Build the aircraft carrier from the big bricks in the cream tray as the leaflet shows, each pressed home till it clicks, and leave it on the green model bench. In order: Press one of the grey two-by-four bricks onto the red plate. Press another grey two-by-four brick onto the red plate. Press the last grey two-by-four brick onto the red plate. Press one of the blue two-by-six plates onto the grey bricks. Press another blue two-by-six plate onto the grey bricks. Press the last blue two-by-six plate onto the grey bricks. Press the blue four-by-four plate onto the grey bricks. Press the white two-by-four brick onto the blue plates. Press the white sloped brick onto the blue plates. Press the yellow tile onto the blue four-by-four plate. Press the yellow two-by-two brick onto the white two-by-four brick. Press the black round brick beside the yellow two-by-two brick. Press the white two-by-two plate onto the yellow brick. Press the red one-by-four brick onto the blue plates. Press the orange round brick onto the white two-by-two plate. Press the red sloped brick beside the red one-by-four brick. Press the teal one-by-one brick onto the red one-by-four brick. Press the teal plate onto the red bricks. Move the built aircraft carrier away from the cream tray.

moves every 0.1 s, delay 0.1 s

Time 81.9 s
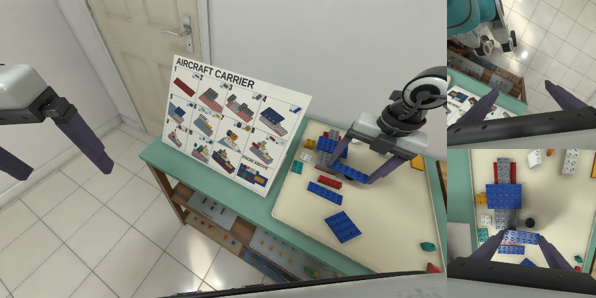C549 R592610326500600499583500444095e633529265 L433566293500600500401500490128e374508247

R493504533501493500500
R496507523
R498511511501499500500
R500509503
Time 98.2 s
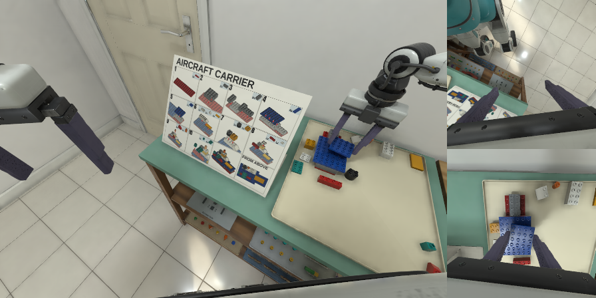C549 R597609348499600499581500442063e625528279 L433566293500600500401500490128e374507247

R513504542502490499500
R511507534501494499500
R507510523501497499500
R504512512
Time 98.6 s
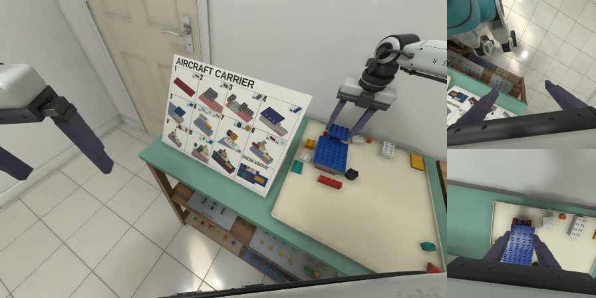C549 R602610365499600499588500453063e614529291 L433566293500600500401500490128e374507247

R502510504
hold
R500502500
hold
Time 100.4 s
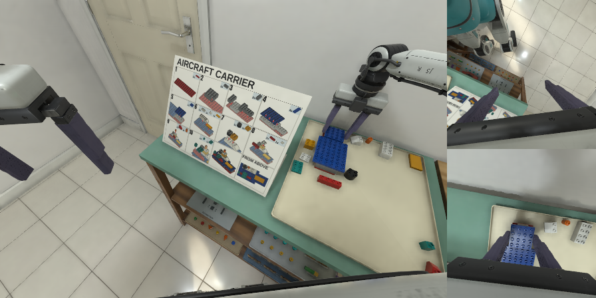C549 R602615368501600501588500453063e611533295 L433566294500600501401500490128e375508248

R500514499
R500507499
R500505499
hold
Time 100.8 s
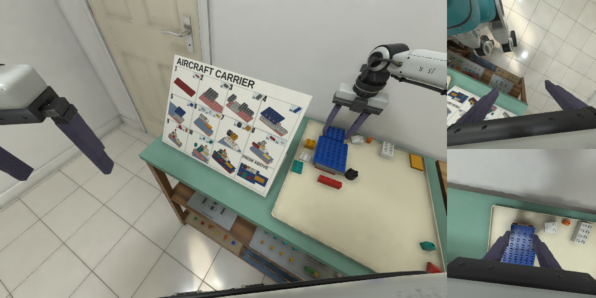C549 R602615367501600501588500453063e612532294 L433566293500600500401500490128e374508247

hold
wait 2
R500502499
R500499499
R500498499
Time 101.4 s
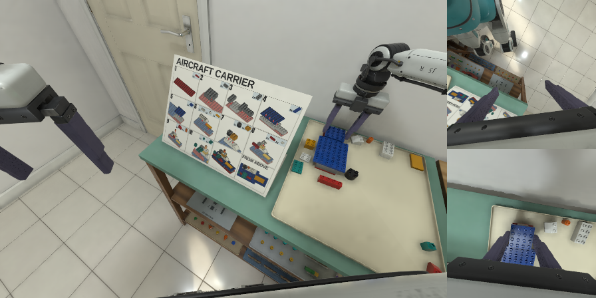C549 R602615367500600501588500453063e612532294 L433566293500600500401500490128e374507247

hold
R499501500
R500504500
R500509500
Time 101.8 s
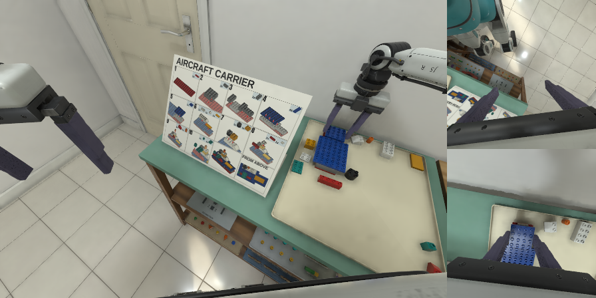C549 R602615367500600500588500453063e612532294 L433566293500600500401500490128e374507247

R500512500
R500517500
R500521500
R500519500
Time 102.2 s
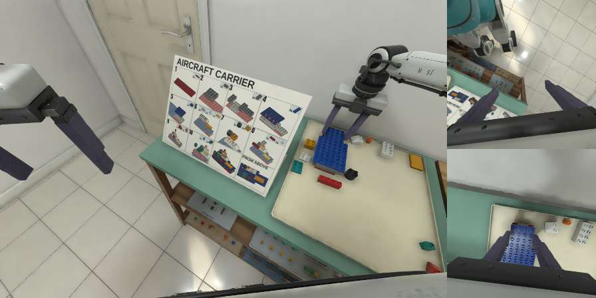C549 R602616367500600501588500453063e612533295 L433566293500600501401500490128e374508247

R500518500
R500511500
R500504500
R500502500
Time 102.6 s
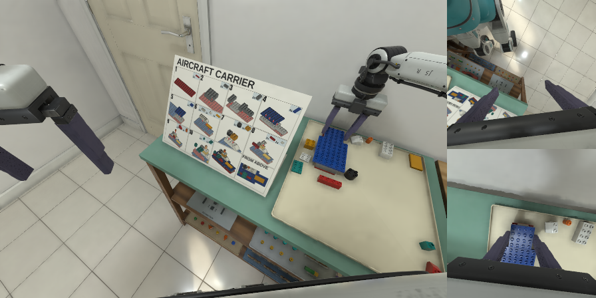C549 R602616367500600501588500453063e612533294 L433566293500600501401500490128e374508247

hold
hold
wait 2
R500500500500500500500
hold
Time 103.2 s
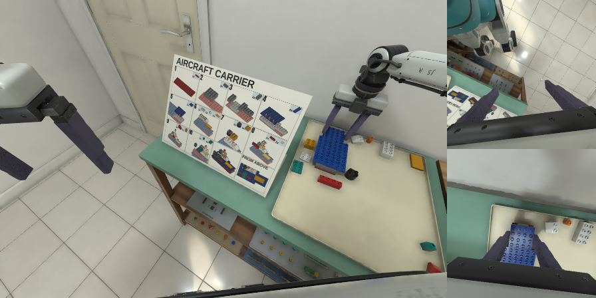C549 R602616367500600501588500453063e612533294 L433566293500600500401500490128e374507247

hold
hold
R500500500500500500513
hold
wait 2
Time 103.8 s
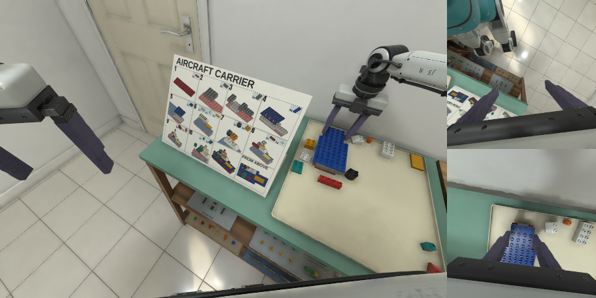C549 R602616367500600501588500453064e612533293 L433566293500600500401500490128e374507247

hold
hold
R500498500
R500491500499500500500
R503485496499497500500
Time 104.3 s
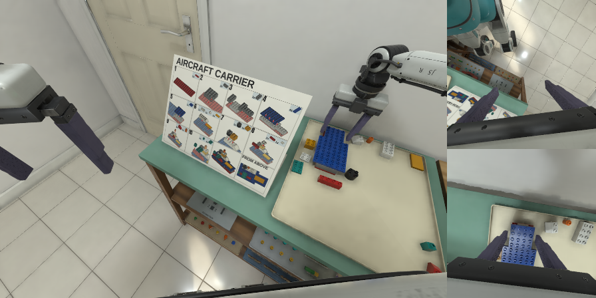C549 R602616367500600501588500453076e612533293 L433566293500600500401500490128e374507247

R509482489500489500500
R516485482500481500500
R520493480500474500500
R524500483499471500500
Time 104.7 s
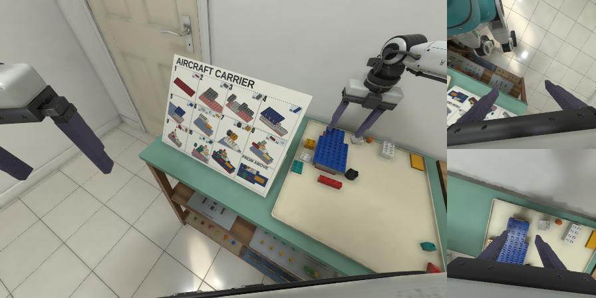C549 R606609362500600500595500468076e617530289 L433566293500600500401500490128e374508247

R527502487499470501500
R529502490500470500500
R530502492500470500500
R531502494499470500500
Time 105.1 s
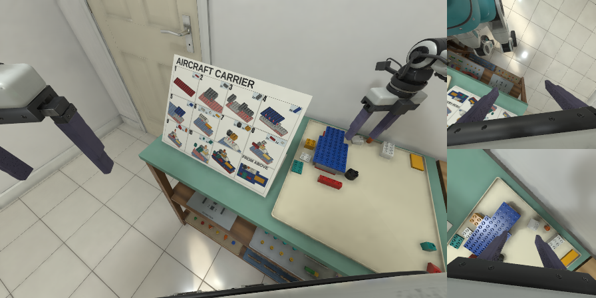C549 R617609356500600500599500513076e623531282 L433566293500600500401500490128e374508247

R531502496500470500500
R531502497500470500500
R531502497500469499500
R529503498500471499500
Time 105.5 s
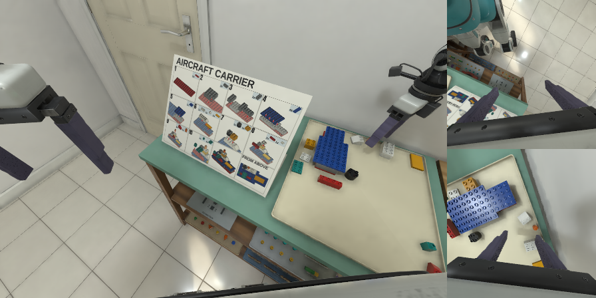C549 R631610354499600500583500555076e624532280 L433566293500600500401500490128e374508247

R528504497500477500500
R523506497500484500500
R515509499500492499500
R507509500
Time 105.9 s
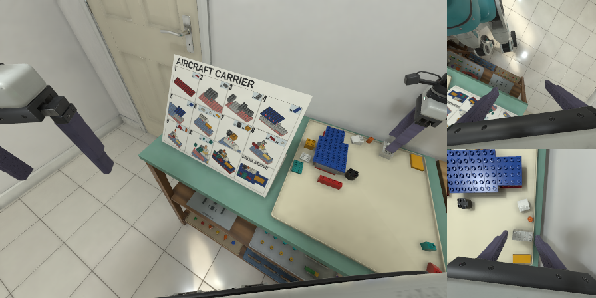C549 R643612353499600500559501581076e623534281 L433566293500600500401500490128e374508247

hold
hold
hold
hold
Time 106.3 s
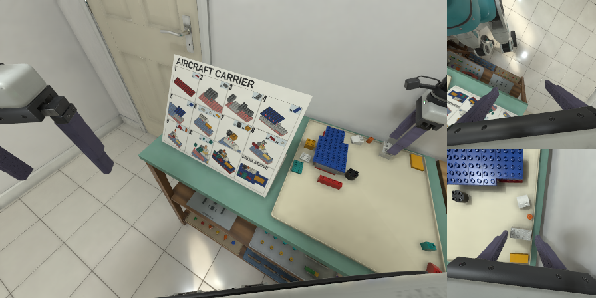C549 R645614353500600500557500582076e623535282 L433566293500600500401500490128e374508247

hold
R499504499
R499508499
R499510499
R499510500
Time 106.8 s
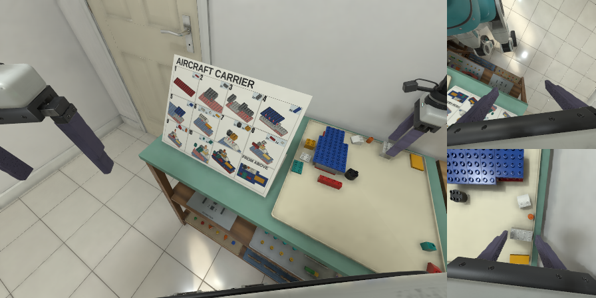C549 R645616353500600500557500582076e623536282 L433566293500600500401500490128e374508247

R499510500
R500509500
hold
R500501501
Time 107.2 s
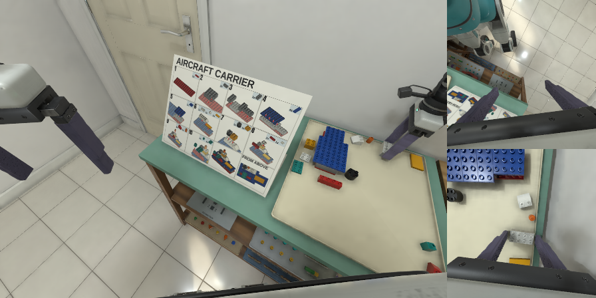C549 R645620353500600500557500582076e623538282 L433566293500600500401500490128e374508247

R500500500
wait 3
R500500500500500500476
hold
hold
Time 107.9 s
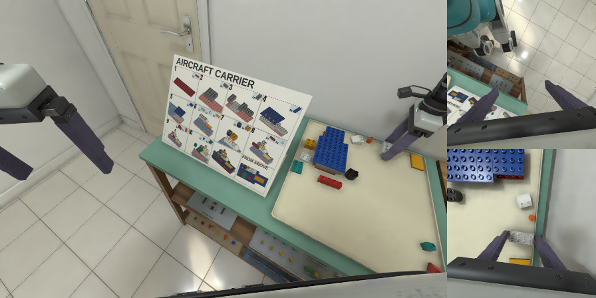C549 R645620353500600500557500582076e623538282 L433566293500600500401500490128e374508247

hold
hold
hold
R500495500
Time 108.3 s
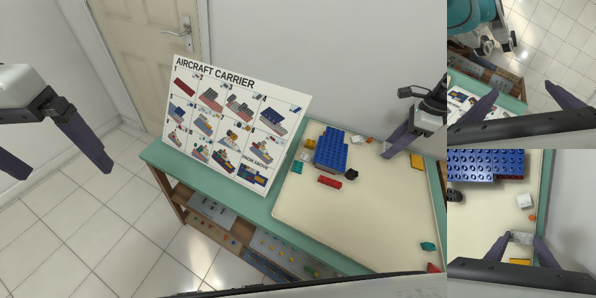C549 R645620353500600500557500582063e623538282 L433566293500600500401500490128e374508247

R499486500
R490479499
R475477497500499500500e509485488 Le500500500
R462480496500498500500e509486487
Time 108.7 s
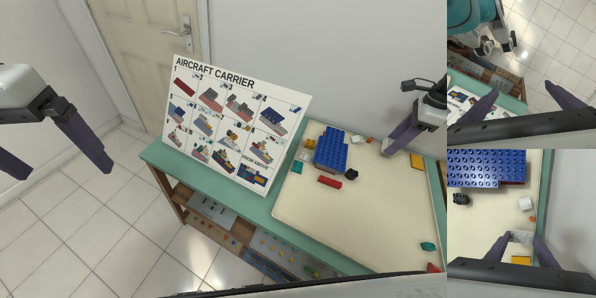C549 R641614352501600500557499582063e624536281 L433566293500600500401500490128e374508247

R452486495500497501500e507491490
R447492495499497501500
R446494495499497501500
R446495495500496501500
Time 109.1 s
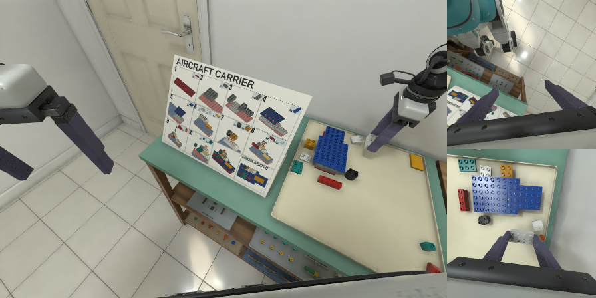C549 R620608350501600500553499585063e627531276 L433566293500600500401500490128e374508247

R446495495500496501500
R447496494499497501500
R449497495499497501500e491493512
R454500496e491496512
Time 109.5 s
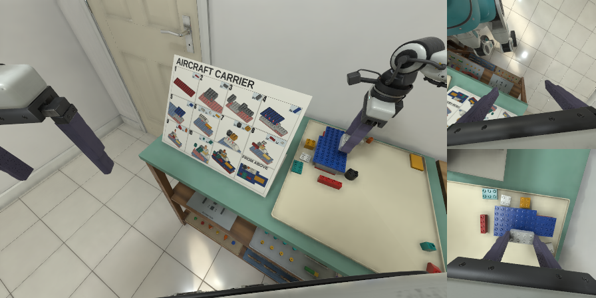C549 R597606347501600500549500587063e626530278 L433566293500600500401500490128e374507247

R462503496500498500500e491499512
R474508497
R487511499
R496510500500500501500
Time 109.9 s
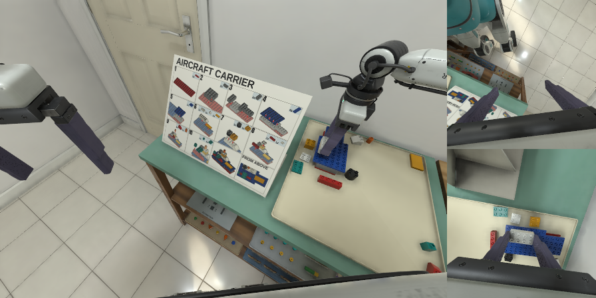C549 R582608346501600500547500588063e622529283 L433566293500600500401500490128e374508247

hold
R500501500
hold
hold
hold
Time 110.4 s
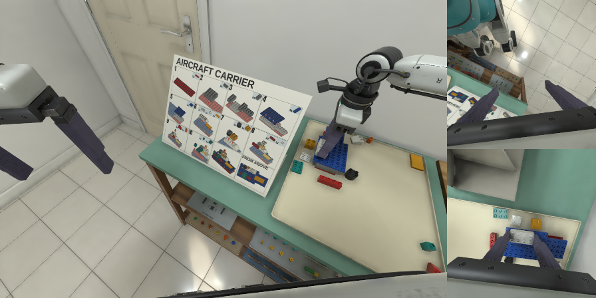C549 R582610346500600500547500588063e622530283 L433566293500600500401500490128e374508247

R500501500
R499502500
R499503500
R500504500
R500508499
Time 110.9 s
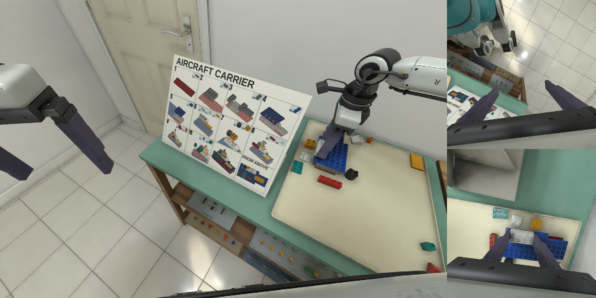C549 R581611346500600500547500588063e622530284 L433566293500600500401500490128e374508247

R500513499
R500518499
R501522499
hold
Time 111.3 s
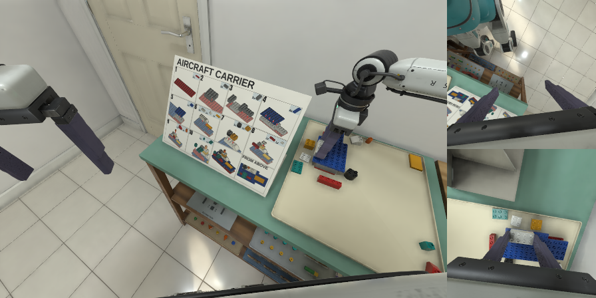C549 R581612347501600500547499588063e621531285 L433566293500600501401500490128e374508248

R502520498
R503513498
R504506497
R504504497
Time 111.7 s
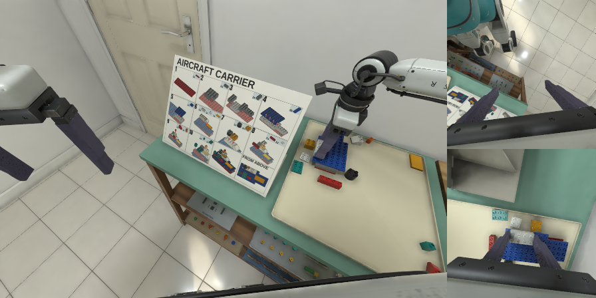C549 R581612347500600501547499589063e621531284 L433566293500600500401500490128e374508247

hold
R501505499
hold
hold
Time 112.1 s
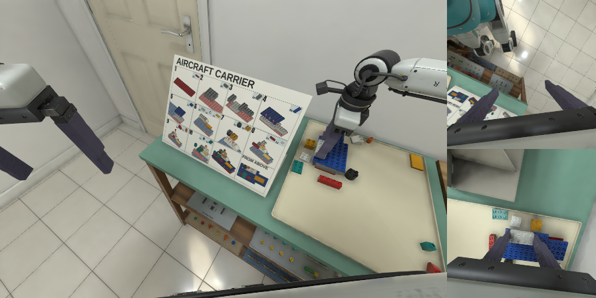C549 R581612346500600501547499588063e622531284 L433566293500600500401500490128e374508247

hold
R502501498
R502499499
R500498500
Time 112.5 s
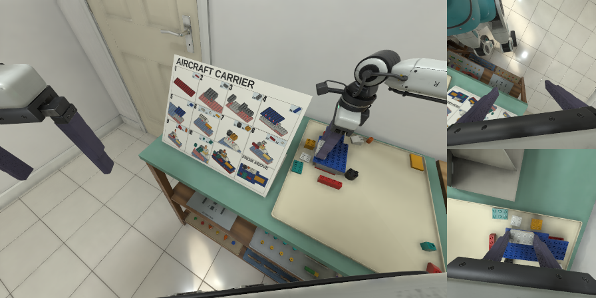C549 R581612346500600501547499588063e622531283 L433566293500600500401500490128e374508247

hold
R500501500
R500504500
R500509500
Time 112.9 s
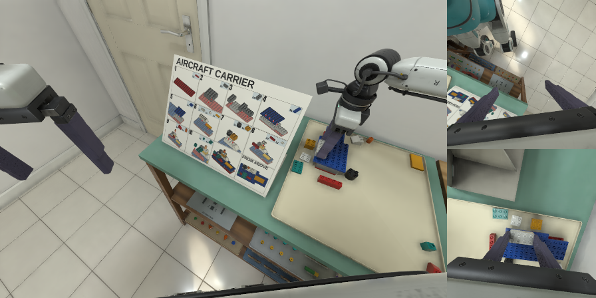C549 R581612346500600500547500588063e622531284 L433566293500600500401500490128e374508247

R500513500
R501517499
R502521498
R503520498
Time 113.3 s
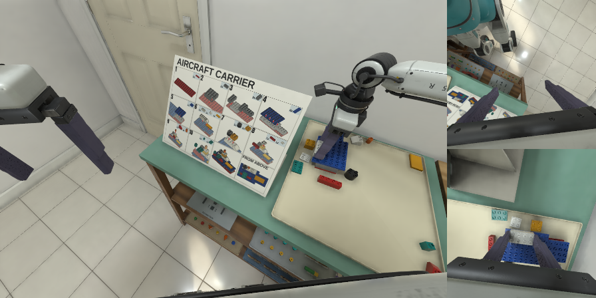C549 R581613347500600501547499588063e622531285 L433566293500600501401500490128e374508247

R502518498
R503510498
R503503498
R503501498
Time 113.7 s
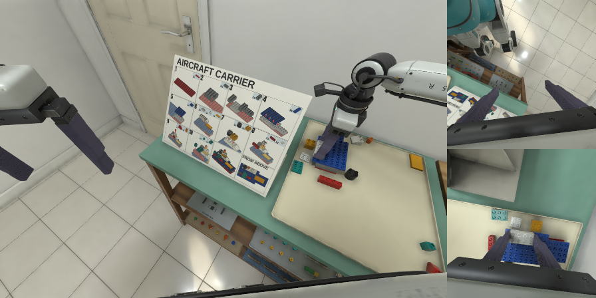C549 R581613346500600501547499588063e621531284 L433566293500600500401500490128e374508247

hold
hold
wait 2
R501501499499501500510
R501501499499501500509
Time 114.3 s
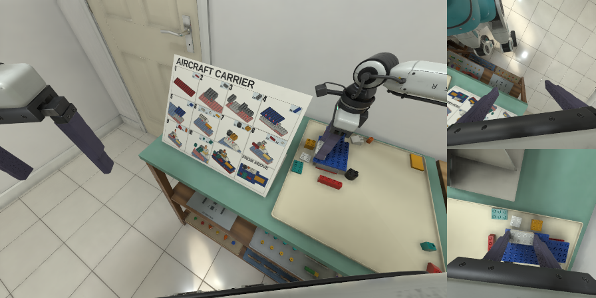C549 R581613346500600501546499589063e622531283 L433566293500600500401500490128e374507247

hold
hold
R499495501
R499488501e500492499
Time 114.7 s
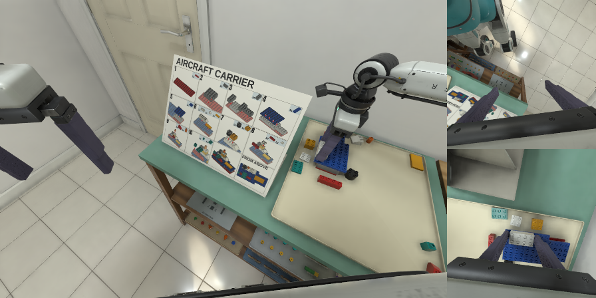C549 R582613346500600500547500588072e622531283 L433566293500600500401500490128e374508247

R506482503500499500500
R518480508500498500500
R532485513500495500500
R541495517500492500500
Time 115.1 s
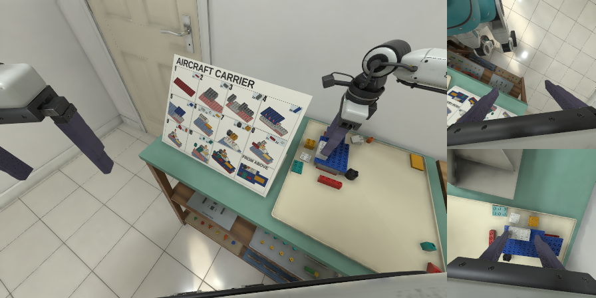C549 R585606347500600500546500589072e622529283 L433566293500600500401500490128e374507247

R545504518500491500500
R545508519500491500500
R544509519500492499500
R542509518500492499500
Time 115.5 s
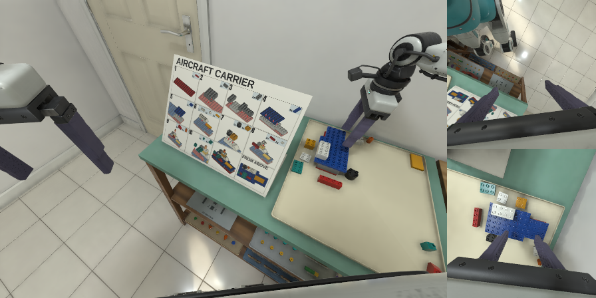C549 R604607355499600500534501594072e622530283 L433566293500600500401500490128e374507247

R536510515501493499500
R530510512501495499500
R521510509501497499500
R511511506500498499500
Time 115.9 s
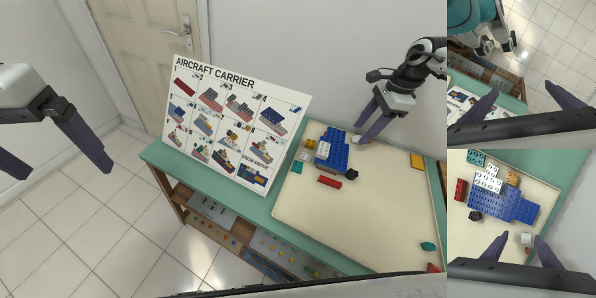C549 R620611362499600500524500597072e618533288 L433566293500600500401500490128e374507247

R505509503
hold
hold
hold
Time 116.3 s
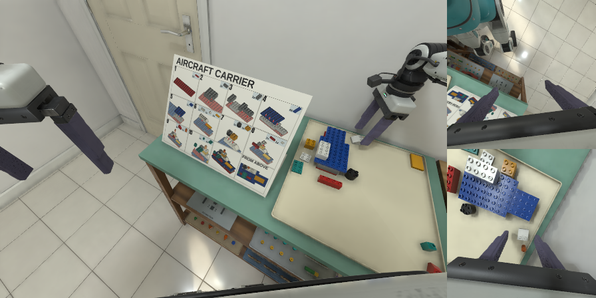C549 R623614364500600499522501598072e616535290 L433566293500600500401500490128e374507247

hold
hold
R500500500500500500475
hold
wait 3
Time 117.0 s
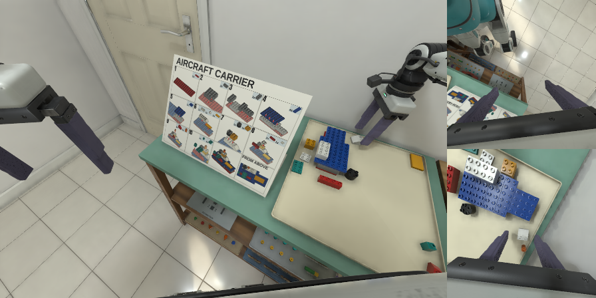C549 R623614364500600500522500597062e616535290 L433566293500600500401500490128e374507247

hold
R500502500
R501506499500501500500
R502510499
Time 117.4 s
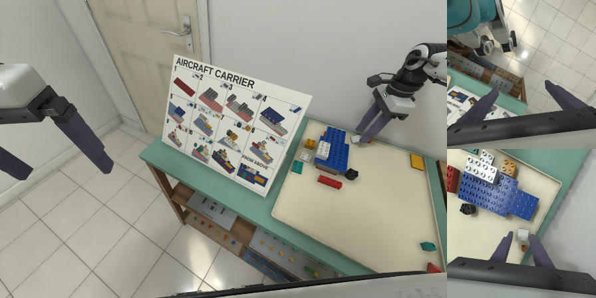C549 R623614364500600500522500597047e616535290 L433566293500600500401500490128e374507247

R501512500500501500500
R500512501
R500511500
R500507500
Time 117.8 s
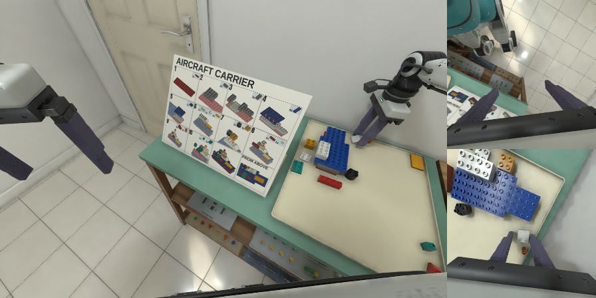C549 R624619364500600500524500597047e615538290 L433566293500600500401500490128e374507247

hold
hold
R500500500
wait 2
R500500500500500500473
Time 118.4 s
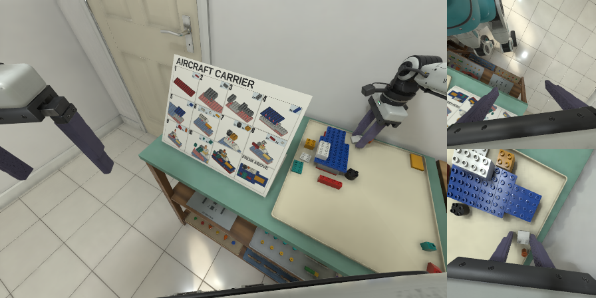C549 R624621364500600500524500597047e615538291 L433566293500600500401500490128e374507247

hold
hold
hold
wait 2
R500496500
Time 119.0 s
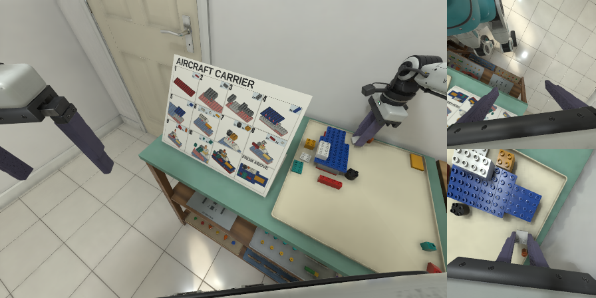C549 R624621364500600500524500597031e615538291 L433566293500600500401500490128e374507247

R500487500
R498479497500506500500
R493475492500516500500e511483489 Le500500500
R489477488500524500500
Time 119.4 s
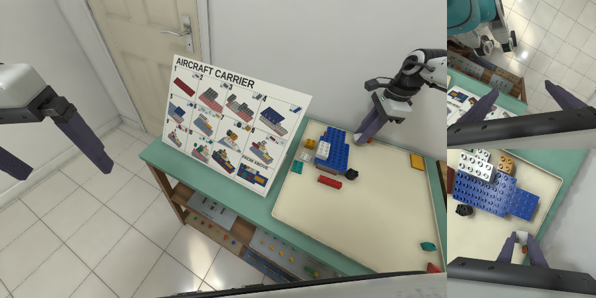C549 R623616363500600500527500596031e616536289 L433566293500600500401500490128e374507247

R487484486500529501500
R484490487500532501500
R480493490500533501500
R478494493499532500500
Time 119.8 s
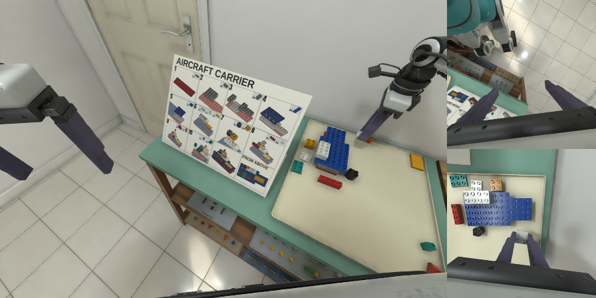C549 R618608358500600501564499577031e622531283 L433566293500600500401500490128e374508247

R477495496499532500500
R476496499500533500500
R476496500500533501500
R476496501500532501500
